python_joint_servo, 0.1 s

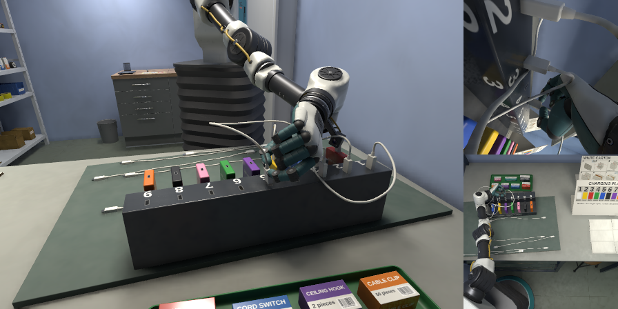R joints 47 34 18 -49 -65 28, 388 -738 149, -71 -51 -48, 59 -81 -1, 0, tips 11 36 105, 20 57 109, 6 44 63, -10 41 57, -22 41 52. Torso joints 437. Base. Camera 502 -1123 347, -37 84 -39, 92 39 -2
arm.servo_j([0.815, 0.592, 0.316, -0.857, -1.127, 0.487])
arm.gripper.move(0.000)
arm.move_thumb(0.011, 0.036, 0.105)
arm.move_index(0.020, 0.057, 0.109)
arm.move_middle(0.006, 0.044, 0.063)
arm.move_ring(-0.010, 0.041, 0.057)
arm.move_little(-0.022, 0.041, 0.052)
torso.move(0.437)
base.move(0.000, 0.000, 0.000)

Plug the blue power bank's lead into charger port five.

arm.servo_j([0.840, 0.582, 0.231, -0.891, -1.093, 0.529])
arm.move_thumb(0.019, 0.041, 0.103)
arm.move_index(0.021, 0.048, 0.103)
arm.move_ring(-0.010, 0.042, 0.056)
arm.move_little(-0.022, 0.042, 0.051)
base.move(0.000, 0.000, 0.001)
